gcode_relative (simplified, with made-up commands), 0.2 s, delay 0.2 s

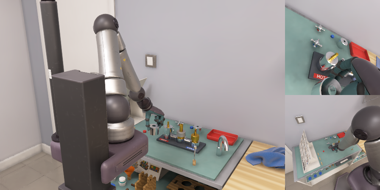R 454 85 128, 0 0 -100, 94 -34 0, 49, tips 15 14 124, 24 77 125, 7 77 126, -10 42 56, -22 42 51. Base. Camera -608 -609 724, 77 56 -32, 58 -81 -1

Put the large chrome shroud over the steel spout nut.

G91 G1 X30.9 Y-29.3 Z16.8 A0.0 B0.0 C0.0 S34.0
